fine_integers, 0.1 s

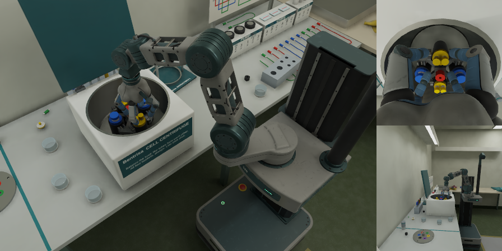R 358 -404 233, 0 -1 -100, 72 -69 0, 69, tips 0 -44 157, 44 0 157, 0 44 158, -44 0 157. Base. Camera 668 302 1053, -39 -51 -77, -78 62 -1
35761,-40425,23264,28855,12272,-34,6902,0,-4424,15741,4394,0,15726,0,4378,15762,-4394,0,15730,0,0,0

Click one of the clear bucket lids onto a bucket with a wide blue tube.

32871,-40056,26053,28888,12284,-29,7923,0,-4900,15732,4976,0,15713,0,4924,15751,-4975,0,15718,18,0,-1
